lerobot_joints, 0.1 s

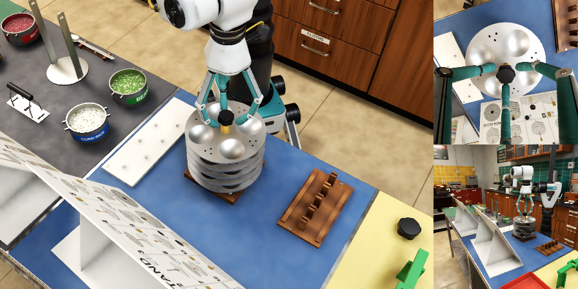R joints 110 46 -92 67 -84 102 -151, 642 -300 192, 0 0 -100, 99 -13 0, 40, tips 0 -26 200, 23 13 199, -23 13 200. Torso joints 286. Base. Camera 1222 -485 879, -59 17 -79, 28 96 0
{"j1.pos": 110.5, "j2.pos": 45.9, "j3.pos": -91.9, "j4.pos": 67.3, "j5.pos": -84.0, "j6.pos": 102.1, "j7.pos": -150.6, "grip.pos": 23, "thumb_x.pos": 0.0, "thumb_y.pos": -26.1, "thumb_z.pos": 199.7, "index_x.pos": 22.7, "index_y.pos": 13.0, "index_z.pos": 199.3, "middle_x.pos": -22.8, "middle_y.pos": 13.1, "middle_z.pos": 199.7, "t1.pos": 285.9, "forward.pos": 0.0, "left.pos": 0.0, "turn_left.pos": 0.0}

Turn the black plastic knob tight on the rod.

{"j1.pos": 110.3, "j2.pos": 45.9, "j3.pos": -91.8, "j4.pos": 67.4, "j5.pos": -84.1, "j6.pos": 102.2, "j7.pos": -156.1, "grip.pos": 23, "thumb_x.pos": 0.0, "thumb_y.pos": -26.1, "thumb_z.pos": 199.7, "index_x.pos": 22.0, "index_y.pos": 12.5, "index_z.pos": 199.1, "middle_x.pos": -22.3, "middle_y.pos": 12.4, "middle_z.pos": 199.6, "t1.pos": 285.9, "forward.pos": 0.0, "left.pos": -0.1, "turn_left.pos": 0.0}
